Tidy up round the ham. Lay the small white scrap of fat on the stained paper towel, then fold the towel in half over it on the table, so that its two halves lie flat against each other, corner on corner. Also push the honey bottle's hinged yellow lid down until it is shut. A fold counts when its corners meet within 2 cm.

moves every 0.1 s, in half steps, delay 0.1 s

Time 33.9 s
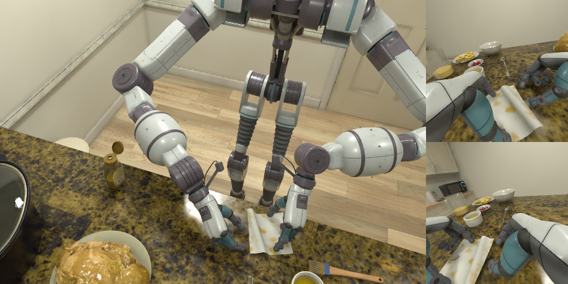C546 R526734377569572497497499400030t523523653i522594654m509554591e430689503 L553733381466594498494500600066t522502653i521386655m509446593e682675436

Rt498486499
R499502498t498491499 Lt498491501
R499502498 Lt499494501i500502500
Rt498498500 Lt499492501i500505500m500500497
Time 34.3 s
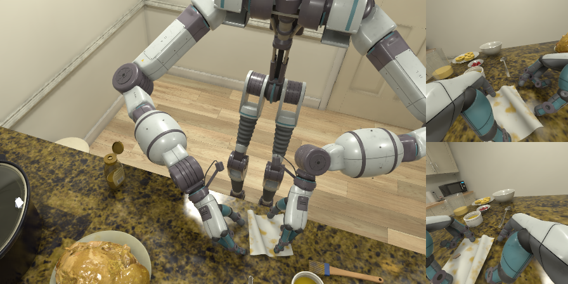C546 R526734377569572497497499400052t522507652i521604654m509555593e430689503 L552733381466594498494500600065t522502653i521386655m509446593e682675436

Rt498500500 Li500506501m500501496
R504504501500506500500t498502500
R509504501500512500500t498503500 Li500501500m500500496
R516504503504522501500t499504501 Lm500500496
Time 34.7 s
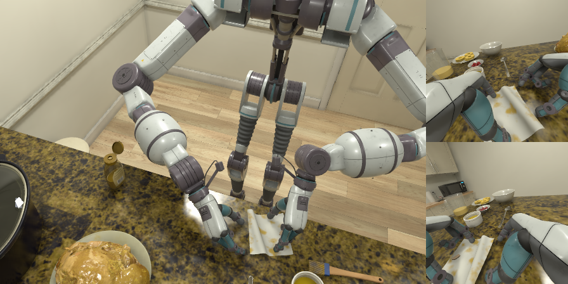C546 R526734377569572496496499400053t521506652i521604654m509555593e430690503 L552733381466594498494500600062t522501653i521391655m509446590e682675436

R520502504506528500500t499504501 Li500501500
R521498501513528500500t499504501 Lt499494500m500499497
R516492499523524499500t500503500 Lt499495500i500499500m500499499
R513494494522508497500t501502500 Lt499496500m500500501
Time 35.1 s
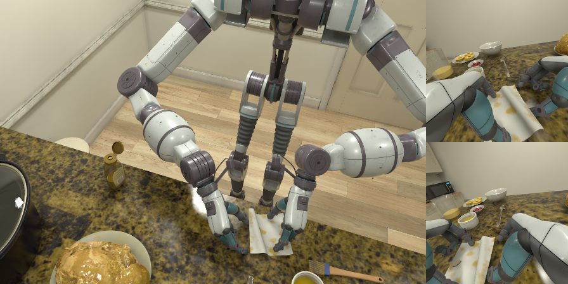C546 R529734377568572489480504402048t520510653i521604654m509555593e434696506 L552733381466594498494500600061t522501653i522391655m509446586e682675436

R511500494512490492500 Lm500500503
R507506496501476489500t501500500 Lm500500503
R505508496494470487500 Li500499500m500500503
R503510497487470487500
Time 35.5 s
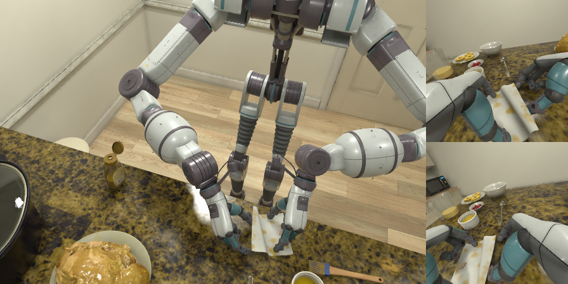C546 R532733377571570498483514402046t521512653i521604654m509555593e435694502 L552733381466594498494500600062t522501653i522390655m509446587e682675436

R501512496481472485500 Lm500500502
R497512497481476487500
R495510497484482490500 L501508497t499496501m500500502
R497506497489490493500e506510504 L499502498
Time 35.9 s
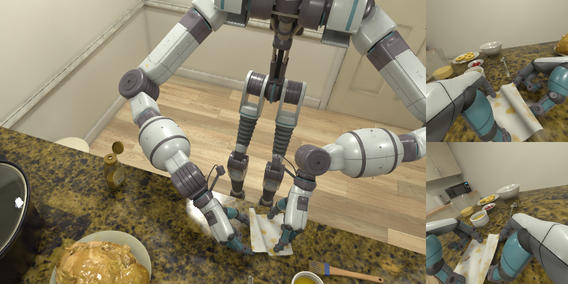C546 R533734377577564505503503400046t521512653i521604654m509555593e436695502 L552733381466594498494500600062t522501653i522390655m509446590e682675436

L497494499496498499500
L496484499496496499500t499497500
L494478500496494501500
Rt497501499 L489474497497490505500
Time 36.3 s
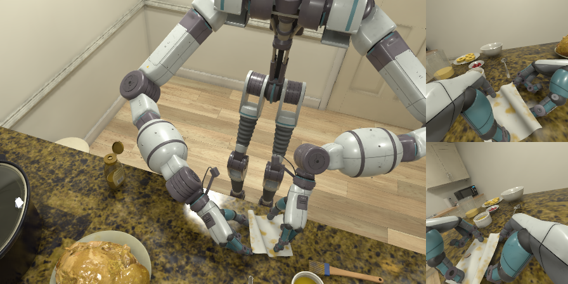C546 R532734377579562505508498400047t524511653i521604654m509555593e436696502 L552732380466594496493501600059t522498654i522390655m509446591e682675435

L484476497499486509500i500497500m500500502
Rt496501499 L488482495499488509500t500501500i500496500
Rt496501500
L499500498500498500500
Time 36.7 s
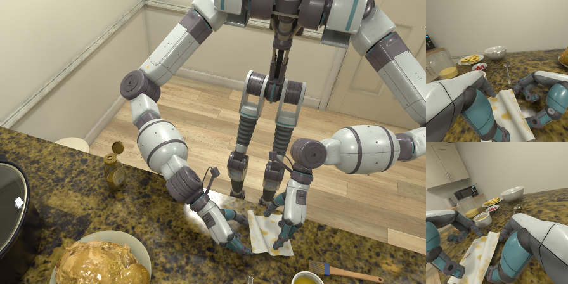C546 R532734377579562505508498400047t523511652i521604654m509555593e436696502 L549727380462592492485502599060t521498653i522387655m509446593e680676435

hold
Rt495502500
hold
hold
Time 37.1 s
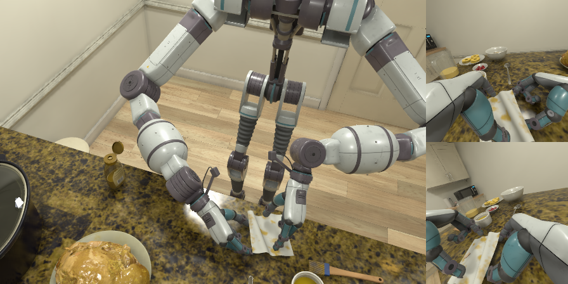C546 R532734377579561505508499400047t522512653i521604654m509555593e436696502 L549726380462592492484502599062t521498653i522386655m509446593e679676434

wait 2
Rt495502500 L492498501501488502500t500497500
L485494501499476504500t500495500i500504500
L479494500500470506500t500495500i500507500
Rt495502500 L479496499499470504500t500495500i500503500
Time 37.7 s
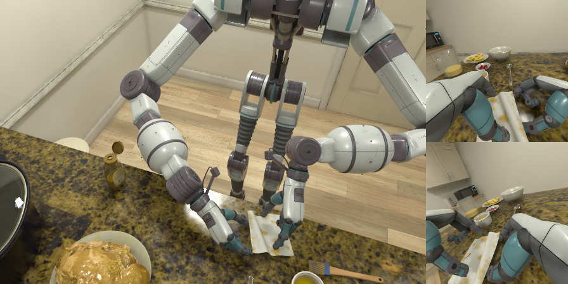C546 R532734377579561505508499400047t522512653i521604654m509555593e436696502 L548726380461591488474502597058t521495653i522388655m509446593e676678434

L479500499499478504500t500496500i500503500
R500504500498498501500 L480506498499486503500t499500500i500499500
R500506500498494501500t494502499 L487512498499496503500t500495500i500506500m500500498
R497504499498488501500 L489514499498502501500t500499500i500499500m500499500
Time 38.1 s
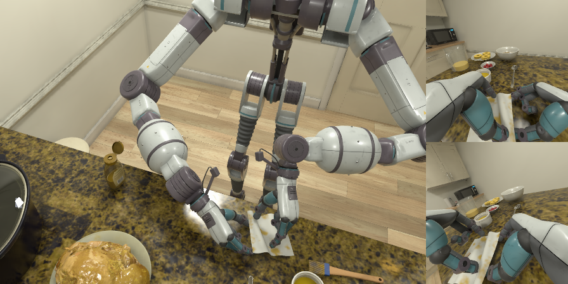C546 R532734377579561506509499400046t522512653i521604654m509555593e436696502 L544726379460590482461501592053t521492653i522391655m509446593e669683432

R497504499498484501500 L491516499500506500500i500502500m500499500
R497504499498484501500 L489520497500510500500t500494500i500504500m500500499
Rt494499499 L491522497500510500500t500501500i500499499m500501500
L491522499500510500500t500499500i500499500
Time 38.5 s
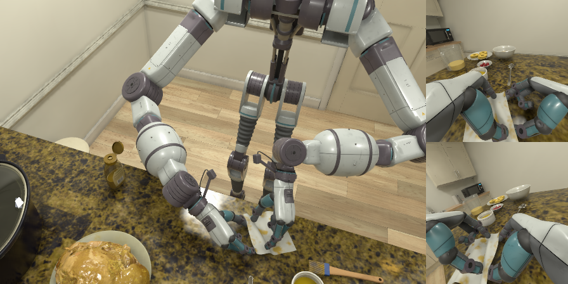C546 R532734377578561513518499402044t522514653i521604654m509555593e438697500 L542729379459590484466501594047t521488653i522395655m509445592e668684432

L491520499500510500500t500495500i500503500m500500499
R498504501t494498500 L491520499500508500500t500492500i500508500m500501496
Rt494497500 L495518497t500494500i500506500e501496497
L497514499t500496500m500500496e501494496
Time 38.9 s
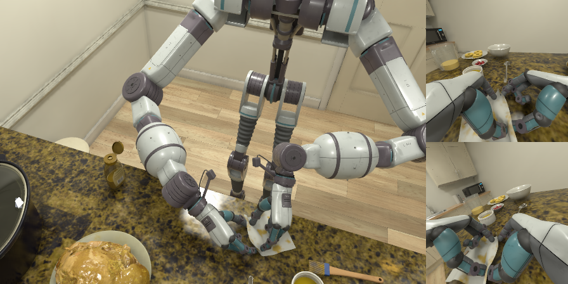C546 R532734377578561514518498402045t521514652i521604654m509555593e439697499 L540733379458590487472501596042t521485653i522399655m509446590e668685433

L499514498500500500500t500496500i500501500m500500497
Rt495496500 Lt500497500m500499498
Rt495495500 Lm500499500
Rt495495500 Lm500499502
